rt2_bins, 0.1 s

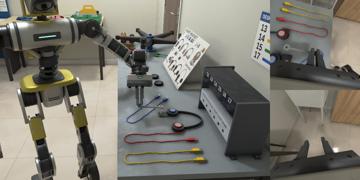R 669 -307 99, 67 0 -74, 0 -100 0, 42. L 457 283 95, 51 -27 -82, -47 -88 0, 6. Base. Camera 1222 -186 616, -77 45 -46, 50 87 1

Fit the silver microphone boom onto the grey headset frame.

0 128 128 128 128 128 128 158 128 128 128 128 128 128 255 149 128 128
